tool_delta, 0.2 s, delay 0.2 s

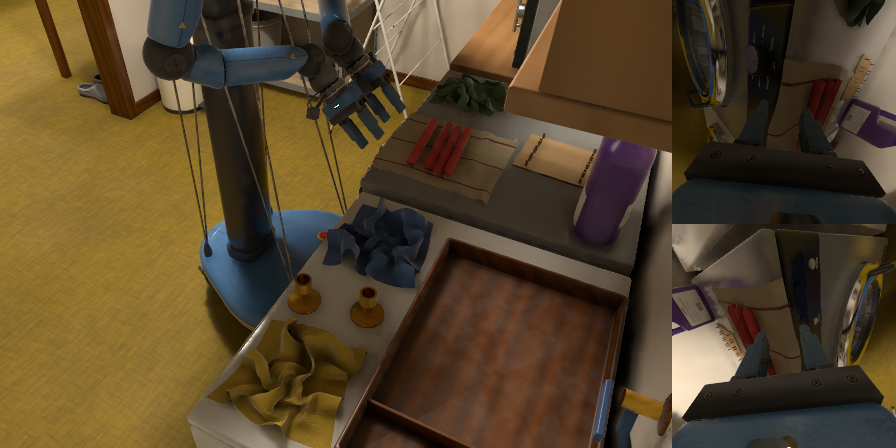R 82 731 1113, 62 71 -32, -63 70 33, 44. L 143 731 1231, 62 72 -32, 63 -70 -33, 44. Base. Camera 1610, 0 67 74, 100 0 0

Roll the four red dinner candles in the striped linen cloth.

R493501525510500500500 L494500525489501500500 B500500500
